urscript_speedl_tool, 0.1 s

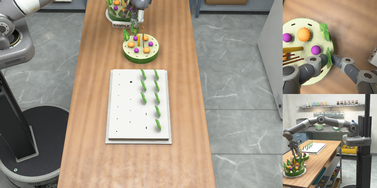R -20 1179 1378, -22 93 -31, -37 21 90, 3, tips 0 -16 176, 30 95 176, 0 10 178, -30 95 176. Base. Camera 1293, 1 80 60, 100 -1 0

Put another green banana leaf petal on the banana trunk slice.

speedl(in_tool([-0.014, 0.005, 0.034, 0.00, 0.00, 0.00]), a=5)
rq_move(255)
set_thumb([0.000, 0.000, 0.000])
set_index([0.000, 0.000, 0.000])
set_middle([0.000, 0.000, 0.000])
set_ring([0.000, 0.000, 0.000])
set_base([0.000, 0.000, 0.00])
